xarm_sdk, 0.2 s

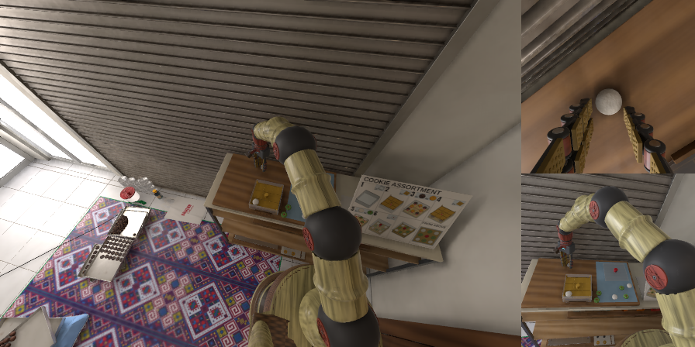R 693 290 47, -1 0 -100, -64 -77 1, 39. Base. Camera 38 184 945, 56 9 -83, 15 -99 -1
arm.set_servo_cartesian([692.8, 289.9, 46.7, 179.6, 0.1, -39.5])
arm.set_gripper_position(252)
base.move(0.0, 0.0, 0.0)

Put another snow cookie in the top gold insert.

arm.set_servo_cartesian([692.3, 290.2, 45.6, 179.7, 0.1, -39.5])
arm.set_gripper_position(168)
base.move(0.1, 0.1, 0.0)
